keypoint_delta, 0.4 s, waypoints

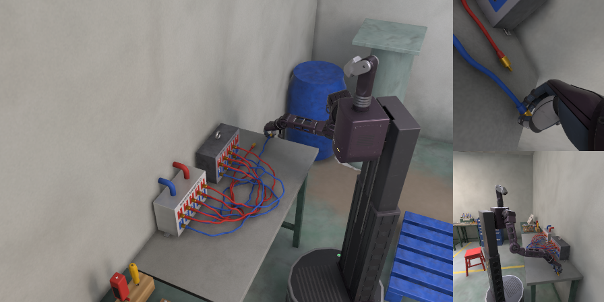R 207 1476 1994, 9 95 31, -89 -6 44, 12, tips 13 25 104, 20 49 106, 5 51 106, -8 34 48, -18 34 43. Base. Camera 1508, -2 62 78, 100 3 0

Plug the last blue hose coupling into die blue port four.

R504476496470499515488501493t502520493i498489496m500489495r500500500l500500500 B500500500
